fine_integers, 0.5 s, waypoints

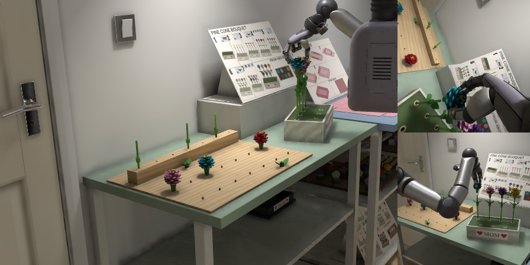R 352 -456 1047, 2 -16 -99, 100 6 1, 43, tips 13 11 104, 20 67 105, 5 66 105, -9 36 47. Base. Camera -15 1337 1311, 37 -89 -27, -93 -38 -5
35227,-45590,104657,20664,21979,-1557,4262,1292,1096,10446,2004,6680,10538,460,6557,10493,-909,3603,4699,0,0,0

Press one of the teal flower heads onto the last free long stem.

34817,-45333,103427,20178,21419,-2048,2829,1470,3891,9749,1830,5274,10299,488,5409,10201,-912,3606,4692,-32,20,1
